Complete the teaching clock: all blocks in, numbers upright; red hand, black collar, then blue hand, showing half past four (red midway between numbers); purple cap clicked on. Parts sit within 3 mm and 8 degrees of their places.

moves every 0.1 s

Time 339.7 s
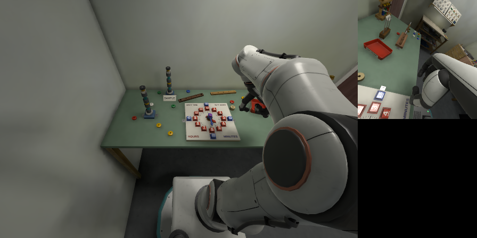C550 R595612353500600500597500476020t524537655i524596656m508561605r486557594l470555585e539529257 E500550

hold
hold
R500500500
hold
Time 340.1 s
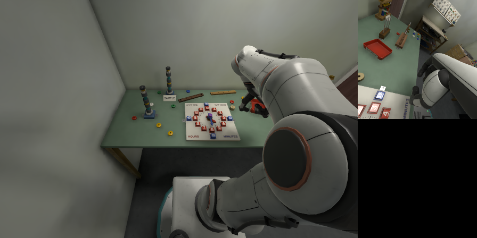C550 R595612353500600500597500476020t524537655i524596656m508561605r486557594l470555585e539529257 E500550

hold
hold
hold
hold
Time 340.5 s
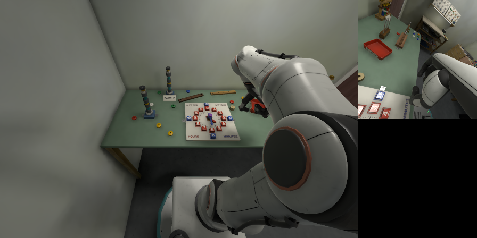C550 R595612353500600500597500476020t524537655i524596656m508561605r486557594l470555585e539529257 E500550

done
